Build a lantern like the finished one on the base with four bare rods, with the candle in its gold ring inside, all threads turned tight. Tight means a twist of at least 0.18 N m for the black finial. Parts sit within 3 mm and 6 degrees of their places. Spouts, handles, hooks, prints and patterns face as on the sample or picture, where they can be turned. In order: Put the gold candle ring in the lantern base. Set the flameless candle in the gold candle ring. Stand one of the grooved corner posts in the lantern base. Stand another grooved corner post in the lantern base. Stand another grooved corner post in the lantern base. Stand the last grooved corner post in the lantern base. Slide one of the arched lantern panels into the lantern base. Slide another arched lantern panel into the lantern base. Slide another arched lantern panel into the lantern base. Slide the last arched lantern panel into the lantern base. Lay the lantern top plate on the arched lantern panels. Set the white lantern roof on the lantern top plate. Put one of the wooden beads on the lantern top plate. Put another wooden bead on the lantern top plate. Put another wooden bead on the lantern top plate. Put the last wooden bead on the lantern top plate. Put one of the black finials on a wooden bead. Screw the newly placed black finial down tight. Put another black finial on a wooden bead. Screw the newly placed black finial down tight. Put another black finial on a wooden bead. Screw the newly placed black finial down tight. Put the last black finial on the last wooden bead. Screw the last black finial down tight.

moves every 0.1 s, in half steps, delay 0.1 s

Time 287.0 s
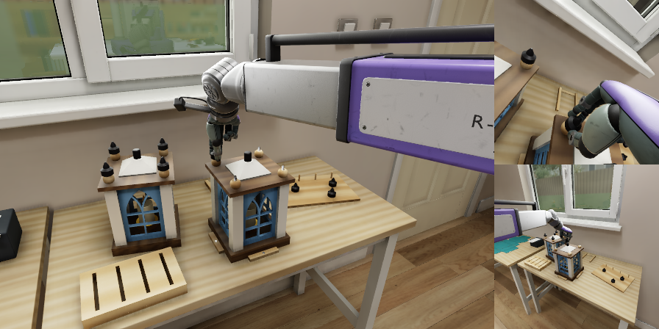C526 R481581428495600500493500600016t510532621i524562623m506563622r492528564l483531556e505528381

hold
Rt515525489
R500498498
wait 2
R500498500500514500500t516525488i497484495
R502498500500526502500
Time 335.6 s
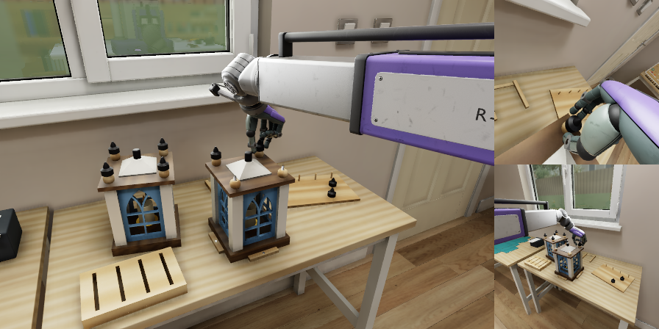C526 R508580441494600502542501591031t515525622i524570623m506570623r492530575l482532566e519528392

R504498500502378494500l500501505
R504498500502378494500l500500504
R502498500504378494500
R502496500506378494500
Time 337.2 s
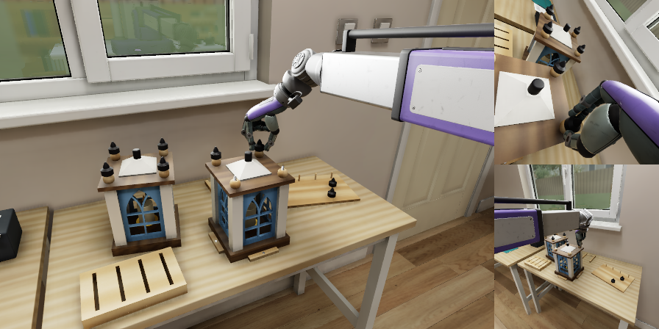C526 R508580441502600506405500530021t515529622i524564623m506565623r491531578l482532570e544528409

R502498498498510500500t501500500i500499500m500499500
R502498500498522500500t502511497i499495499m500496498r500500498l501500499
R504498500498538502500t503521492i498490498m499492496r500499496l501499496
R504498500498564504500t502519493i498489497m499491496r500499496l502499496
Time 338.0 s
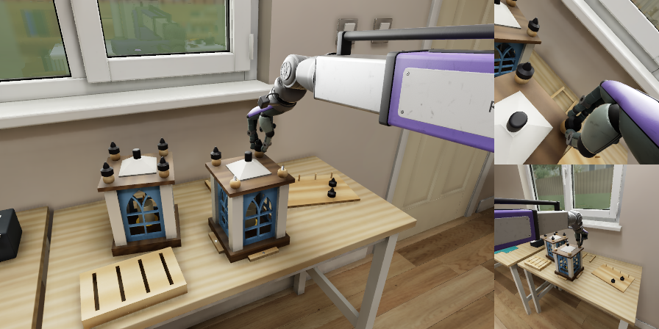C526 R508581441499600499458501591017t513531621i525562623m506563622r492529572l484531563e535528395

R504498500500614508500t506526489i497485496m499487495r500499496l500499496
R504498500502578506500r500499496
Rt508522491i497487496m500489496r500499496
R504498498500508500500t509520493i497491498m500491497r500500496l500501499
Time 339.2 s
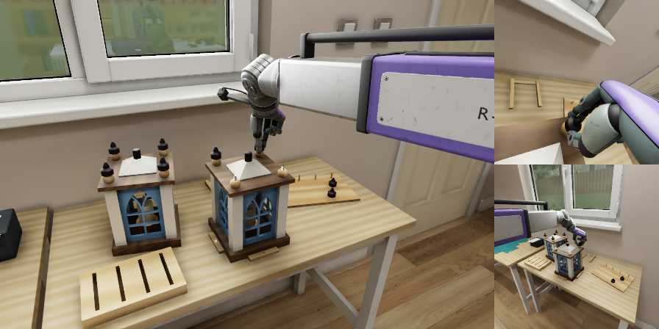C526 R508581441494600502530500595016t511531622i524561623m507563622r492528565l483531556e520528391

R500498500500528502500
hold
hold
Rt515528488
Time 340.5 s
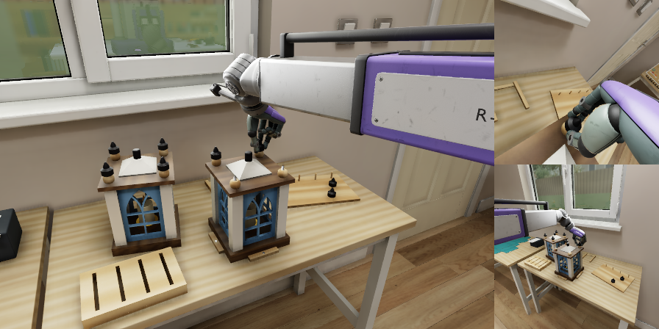C526 R508581441494600505560500580016t511531622i524561623m507563622r492529564l483531556e512528393

Rt513522491i498489497m499490496
Rt505508498i499496499m499497499r500500499
R500496498t500499500i500501500m500501500r500500501
Rr499500500
Rt501499500i500501500m501501500r500500499
R502494500r500500499
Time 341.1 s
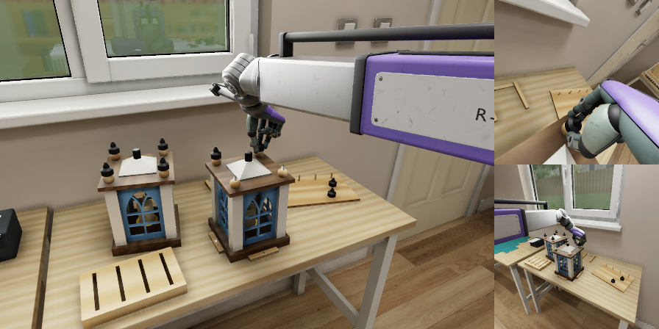C526 R508580441494600505560500580020t510529622i524563623m507565623r492529565l483531556e512528394

R502482500t501497500i499502500m500502500
R504468498t502494500i499508500m500506500r500500503l500500503
R514450498500496500500t504492500i500510500m499511500r499501507l499500508
R530444500500490500500t503493500i500510500m499510500r499501505l499500506
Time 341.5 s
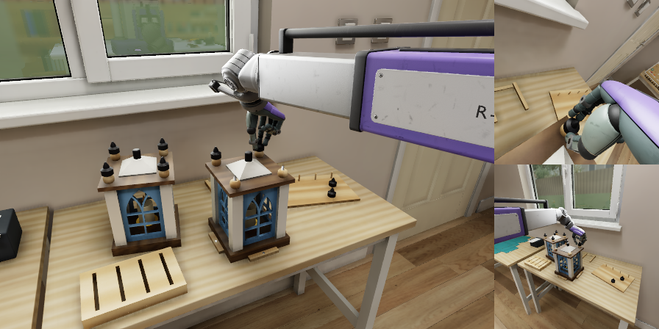C526 R508578441494600505560500580026t511526622i524566623m507568623r493529565l483531557e512526394

R562472502500480500500m499505500r499500503l499501509
R590510506500470498500i500502500m500500499r500501503l500501506
R606542512500460498500t501500500m500499500r500501503l500502504
R604552520500456498500m500499500r500501503l501501502
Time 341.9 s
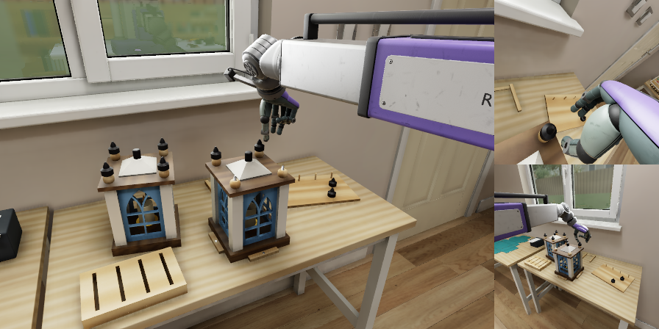C526 R521574442494600503547500588042t514519622i524576623m506576623r492530573l482531567e530523392

R600560526500452498500r500501503l500501502
R594562534500450498500r500501503
R588564542500448496500l500501502
R582566550500446496500l501500502
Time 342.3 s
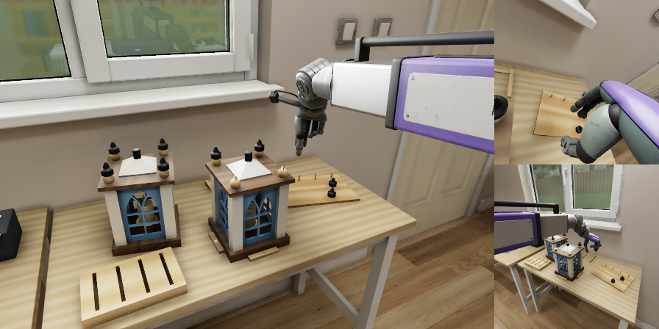C526 R537584447494600501519500598041t515519622i524575623m506576623r492531577l481532569e548531395

R580566556500446496500
R576566562502446498500
R570566566502448498500
R566566570502448498500
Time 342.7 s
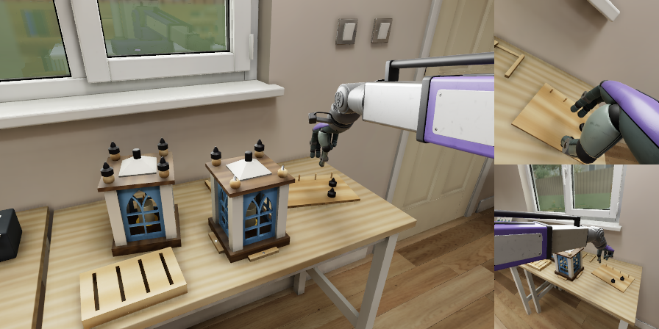C526 R553598457497600499483500598041t515520622i524575623m506576623r492532578l482532570e568542407

R562566572502450496500
R558566574502454496500
R552564570502460498500
R546560564502466498500
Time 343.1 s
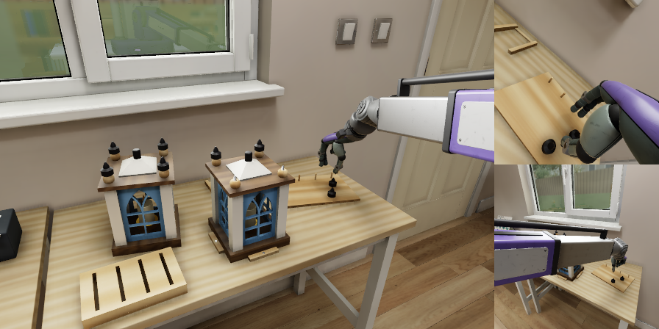C526 R567613474499600499448500585041t515520622i524575623m506576623r492532578l482532570e588558430

R534548546502476498500
R520538528502484500500
R510520512
hold
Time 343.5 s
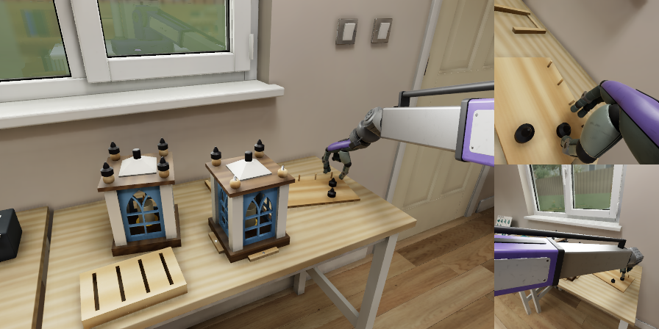C526 R573623482500600500435500576041t515520622i524575623m506576623r492532578l482532570e594565440

R500498498500500500500
R500496498
hold
R500508498t500503500i500495500m500497500
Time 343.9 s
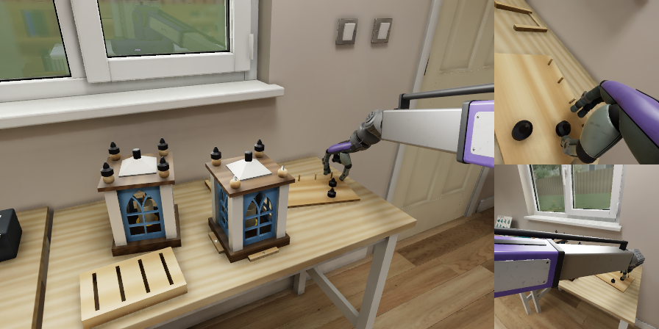C526 R573623483499600500435500576041t515520622i524575623m506576623r492532578l482532570e594565440

R500530498t500505500i500493500m500495500
R500540498i500493500m500495500
R500534498t500504500i500493500m500495500
R500520498t500504500i500493500m500495500
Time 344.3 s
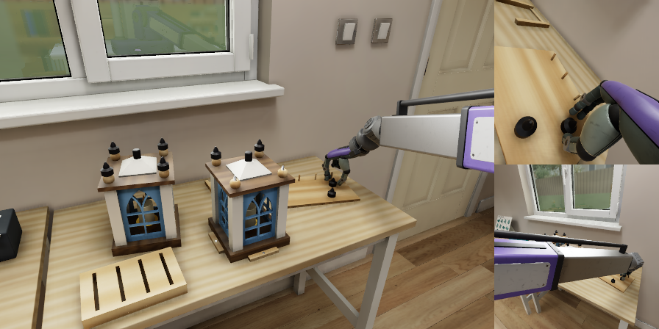C526 R573629483499600500435500576031t515524622i524568623m506571623r492532578l482532570e594570440

Rt500504500i500493499m500495500
Rt500504500i500494499m500495500
Rt500504500i500496499m500495500
Rt500499500i500502500m500495500
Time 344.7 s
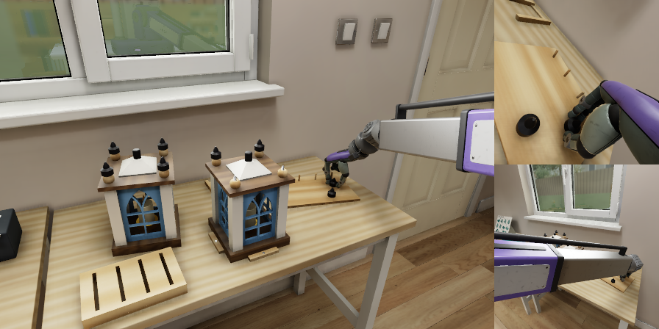C526 R573631483499600500435500576020t515527622i524561623m506564623r492532578l482532570e594572440

Rt500501500i499501500m500499500
Rt501508498i499498500m500498499r500499499
Rt501514496i499495499m500496498r500499496l501499497
Rt500508498i500497500m500497499
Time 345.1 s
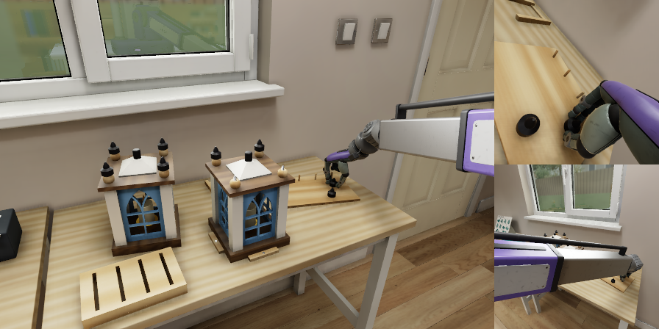C526 R573631483499600500435500576019t516529622i524562623m506563623r492531577l482532569e594572440

R500496500t500508498i499495499m500495498r500499496l502499496
R500482500t500510497i499494499m500494497r500499496l502500496
R500464496500498500500r500499496l502500496
R490448482500492500500i499496499r500499496l501499496
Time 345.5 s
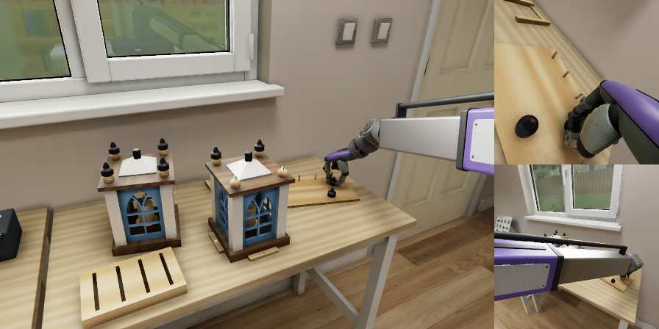C526 R572628483499600500435500576018t515529622i523561622m506563623r492530573l484531564e594570440

R478438468500486500500t501511497r500499496l500499496
R462432448500476500500r500499496
R450426434500468500500t501512496i500495499r500499496l500500498
R444428424500460500500t501514496m499494498r500499496l501501498
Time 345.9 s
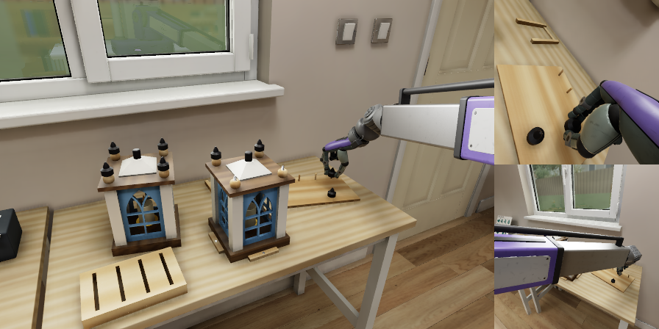C526 R567617476500600500426500568018t515529622i523561622m506563622r492529569l483530560e592561436

R440430420498456502500t502515495i499494498m499493497r500500496
R440432418498452502500l500501498
R440432418498452502500r499500497
R438434418498454502500r499500497
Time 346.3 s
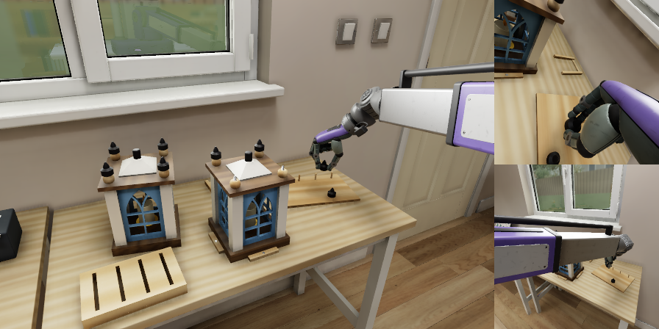C526 R554602458500600500408500539017t516530622i523561622m506563622r492528565l483531557e583546426

R438436418498458500500
R438438418498462500500
R438438416498468500500
R438438416498478502500
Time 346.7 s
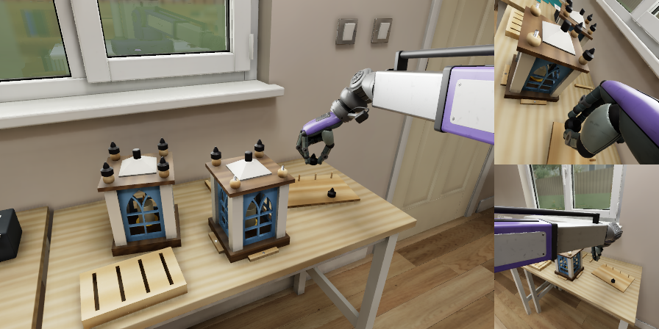C526 R542590442500600500401500514017t516530622i523561622m506563622r492528564l483531556e573536417

R436440416
R438442414t500514496
R436444414
R438450416
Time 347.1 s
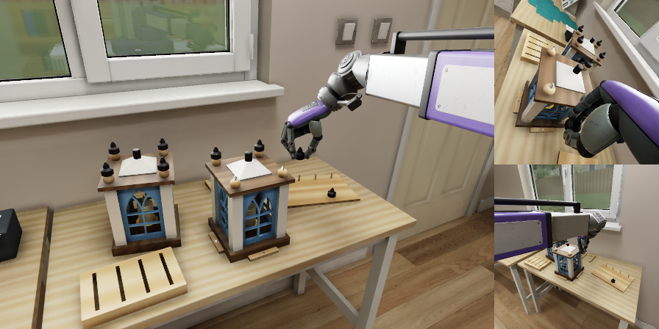C526 R529578425500600499400500510017t515530622i523561622m506563622r492528564l483531556e563526402

R444462424
R462486444
R478508468
R492512488
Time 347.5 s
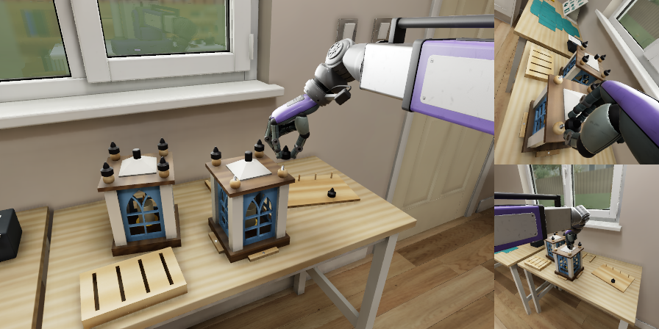C526 R520575414500600499400500510017t515530622i523561622m506563622r492528564l483531556e556523391

hold
R502500500
hold
hold
Rt500514495l501500503
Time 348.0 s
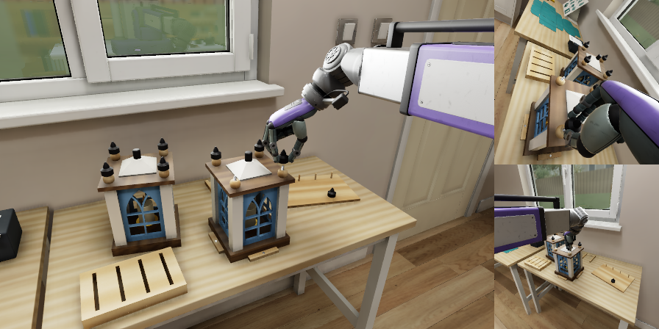C526 R520576413499600499400500510017t515530622i523561622m506563622r492528564l483531556e556524391

hold
hold
hold
hold
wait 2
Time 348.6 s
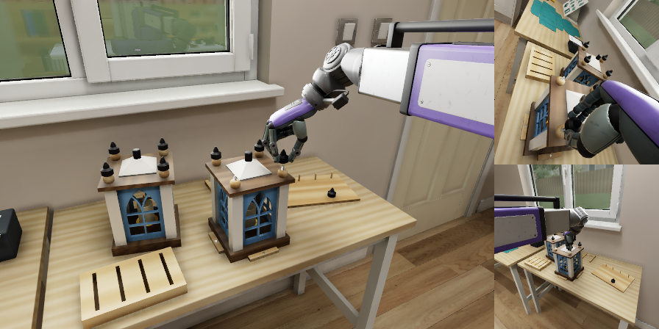C526 R520576413499600499400500510017t515530622i523561622m506563622r492528565l483531557e556524391

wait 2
R504504498
R504510496
R504512496
R502508498
R502504500
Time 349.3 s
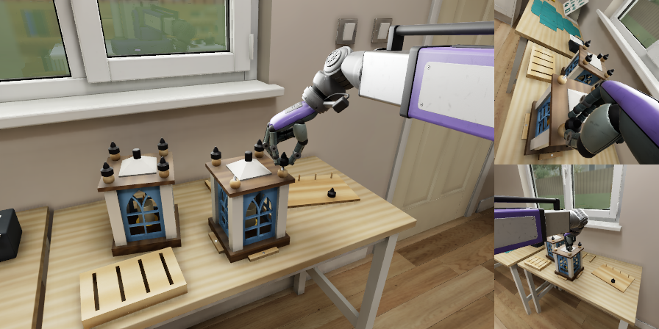C526 R520578413499600499400500509017t515530622i523561622m506563622r492528565l483531557e557525391

hold
hold
hold
R502504498
R502508500
